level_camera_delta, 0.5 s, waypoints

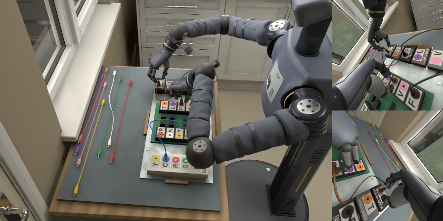R -24 890 1081, 0 100 0, -87 0 -50, 26, tips 15 29 124, 23 71 125, 7 67 125, -10 41 65, -22 40 59. L 72 889 947, 1 100 0, 77 0 -64, 26, tips 15 -28 124, 24 -69 125, 7 -69 126, -10 -41 65, -21 -39 59. Base. Camera 977, 0 71 70, 100 -1 0

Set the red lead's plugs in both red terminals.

R501467573500500500497t500500500i500494500m500498500r500499500l501499500 L491469428500500500496t500500500i499504501m500504500r500501500l500500500 B500500500
